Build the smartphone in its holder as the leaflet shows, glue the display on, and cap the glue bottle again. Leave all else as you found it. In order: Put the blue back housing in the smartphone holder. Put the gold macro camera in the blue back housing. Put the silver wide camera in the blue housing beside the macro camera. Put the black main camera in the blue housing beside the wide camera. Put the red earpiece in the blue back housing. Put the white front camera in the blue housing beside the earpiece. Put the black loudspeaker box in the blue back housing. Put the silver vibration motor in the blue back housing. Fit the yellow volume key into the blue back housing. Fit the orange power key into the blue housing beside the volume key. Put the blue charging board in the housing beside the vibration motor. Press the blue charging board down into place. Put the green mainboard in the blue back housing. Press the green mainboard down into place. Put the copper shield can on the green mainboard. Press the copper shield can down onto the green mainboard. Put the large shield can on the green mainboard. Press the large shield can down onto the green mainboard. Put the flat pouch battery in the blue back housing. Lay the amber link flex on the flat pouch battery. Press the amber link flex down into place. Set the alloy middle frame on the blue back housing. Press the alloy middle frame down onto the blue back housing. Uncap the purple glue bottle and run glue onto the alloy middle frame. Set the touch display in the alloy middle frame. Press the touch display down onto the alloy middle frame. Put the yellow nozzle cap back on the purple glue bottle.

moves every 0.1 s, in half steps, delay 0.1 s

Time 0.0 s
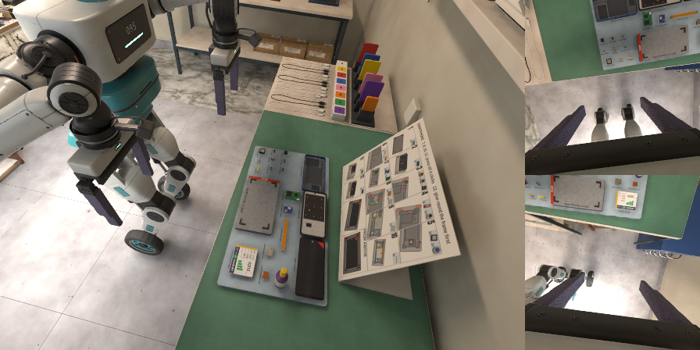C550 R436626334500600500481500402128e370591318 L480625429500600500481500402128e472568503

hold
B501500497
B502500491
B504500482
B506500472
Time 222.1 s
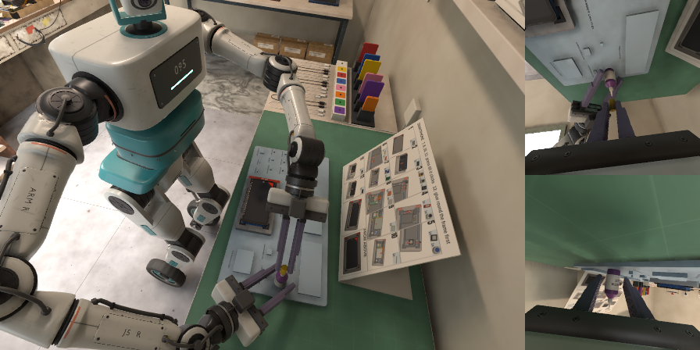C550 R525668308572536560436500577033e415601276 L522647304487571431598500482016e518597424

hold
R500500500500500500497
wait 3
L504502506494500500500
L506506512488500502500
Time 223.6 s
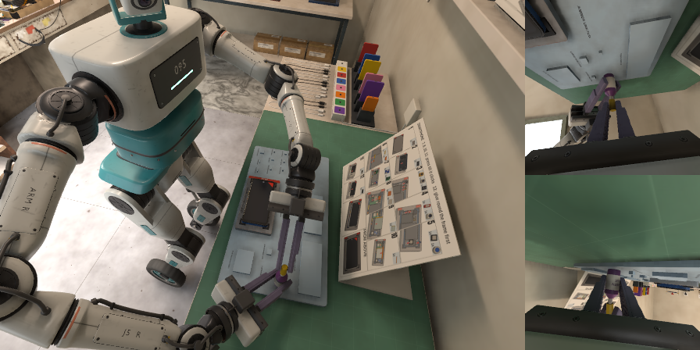C550 R525668308572536560436500577029e415601276 L523653306485558420598500482016e520608434

L500502498
L498502496
L498502494504500498500
L500502496508500498500
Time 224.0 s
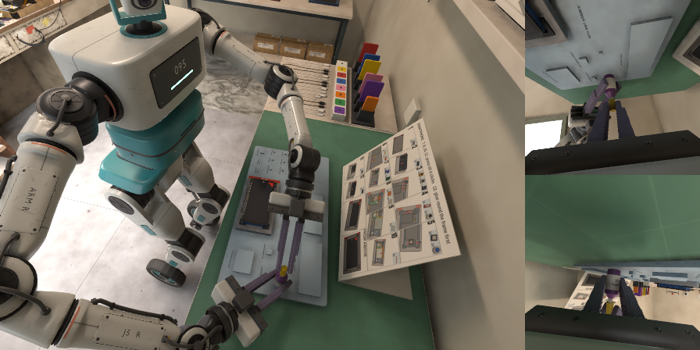C550 R525668307572536560436500577029e415601276 L523654305485559420598500482016e520608433

L500502496512500498500
L500502496516500496500
L500502496518500496500
L500502498516498496500
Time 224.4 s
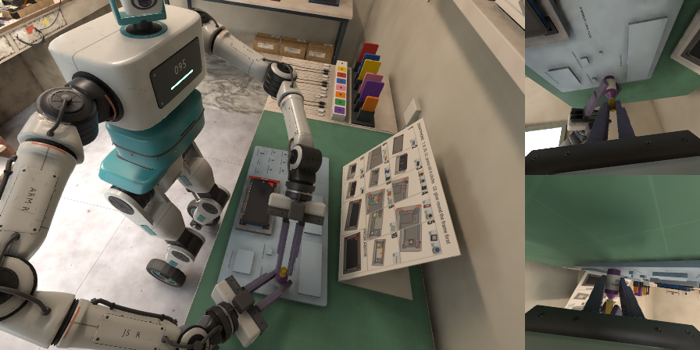C550 R525668307572536560436499577029e415601276 L523654305486568428598500482016e518602427

L500502500
L500502502
hold
hold
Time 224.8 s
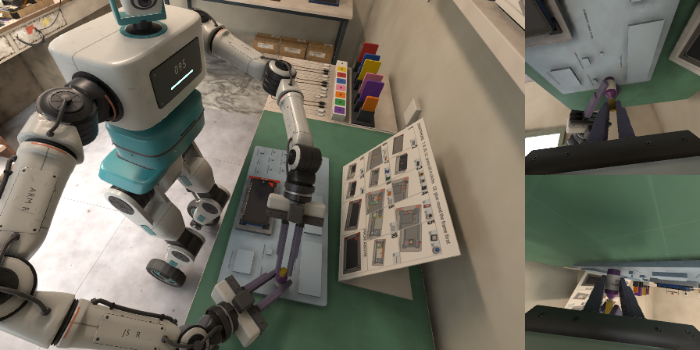C550 R525668308572536560436500577029e415601276 L522654305488571430598500483016e518601426

hold
L500506500
L500510500
L500512500
L500514500
